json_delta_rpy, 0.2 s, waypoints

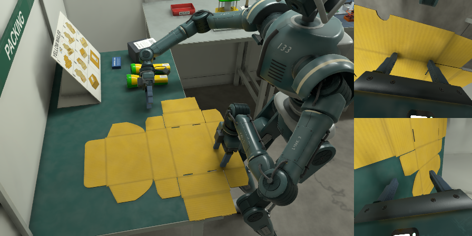R 530 -194 859, 6 79 -61, -4 61 79, 83. L 305 105 817, 23 1 -97, 0 100 1, 80. Base. Camera 603 864 1737, -13 -73 -67, -98 18 -1

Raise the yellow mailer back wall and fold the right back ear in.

{"right": {"position": {"x": 6.6, "y": 24.7, "z": 3.6}, "rotation": {"roll": 5.3, "pitch": 2.9, "yaw": 1.1}, "grip": 0.84}, "left": {"position": {"x": 4.0, "y": -0.2, "z": -22.5}, "rotation": {"roll": -0.2, "pitch": 0.1, "yaw": -0.1}}, "base": {"forward": -0.2, "left": -0.3, "turn_left": 0.0}}
